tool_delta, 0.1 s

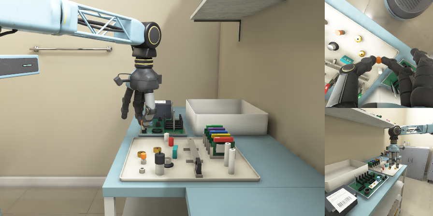R -65 220 884, -3 100 4, -50 -5 87, 10, tips 0 -18 175, 30 94 176, 0 15 178, -30 94 176. Camera 321, 0 20 98, 100 0 0

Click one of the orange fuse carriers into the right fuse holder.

R476547504499500500490t500512495i500500500m500481491r500500500
